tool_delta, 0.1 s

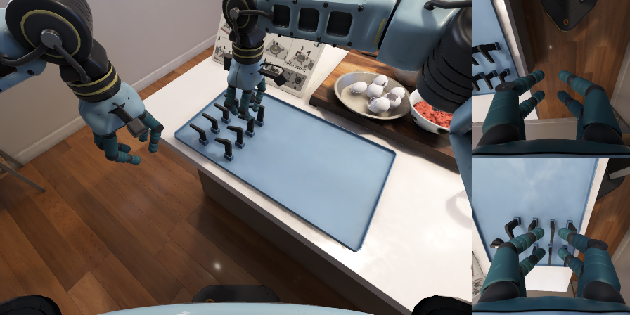R 23 368 402, 1 100 -1, -52 -1 -85, 20, tips 19 -18 131, 19 18 131, -19 18 131, -19 -18 131. L -185 326 251, 2 100 1, -70 2 -71, 20, tips 19 18 131, 19 -18 131, -19 -18 131, -19 18 131. Base. Head 0 55. Camera 523, 0 82 57, 100 0 0

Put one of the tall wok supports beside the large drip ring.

R474502533500499508499t500501500i500499501m500499501r500500500 L500500500t500501500i500500500m500500501r500500501 B500500500
